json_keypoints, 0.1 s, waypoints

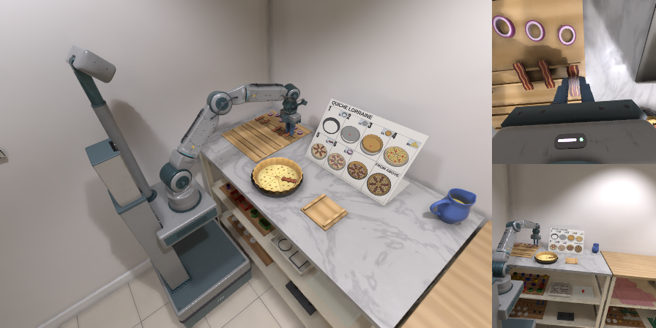R 686 -85 57, 0 0 -100, -4 -100 0, 21. Base. Camera -110 -882 820, 40 64 -65, 80 -60 -10
{"arm": {"points": [686.6, -85.4, 177.1, 687.3, -64.5, 57.2, 685.7, -105.6, 57.0]}, "base": [0.0, 0.0, 0.000]}

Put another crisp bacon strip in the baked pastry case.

{"arm": {"points": [637.3, -137.9, 206.2, 637.9, -118.6, 86.3, 636.1, -156.7, 86.2]}, "base": [-0.2, 0.0, 0.000]}
